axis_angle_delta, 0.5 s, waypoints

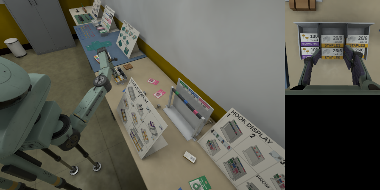R 439 684 51, 23 8 -97, 37 -93 1, 69. Base. Camera 601 -372 847, 6 68 -73, 99 -11 -2

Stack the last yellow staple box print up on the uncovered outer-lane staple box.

position: -0.1 -0.7 3.4; rotation: 0.65 0.53 -0.54 0.9; gripper: 5.8
base: 0.0 0.0 0.0
